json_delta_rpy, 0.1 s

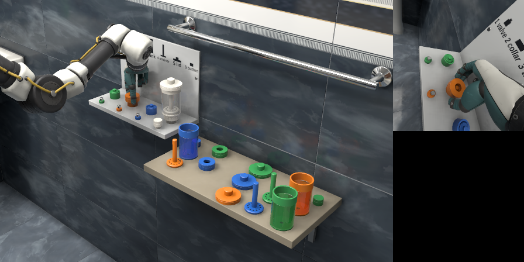R 580 -344 91, 0 -1 -100, 79 61 -1, 50, tips 15 14 124, 24 80 126, 6 79 126, -10 40 66, -21 39 59. Base. Camera -695 -1192 760, 80 39 -46, 44 -90 2

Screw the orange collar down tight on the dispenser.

{"arm": {"position": {"x": 0.7, "y": -0.3, "z": -0.2}, "rotation": {"roll": 0.1, "pitch": 0.0, "yaw": 7.5}, "grip": 0.43, "middle": {"middle_x": 0.0, "middle_y": -0.9, "middle_z": 0.0}}}
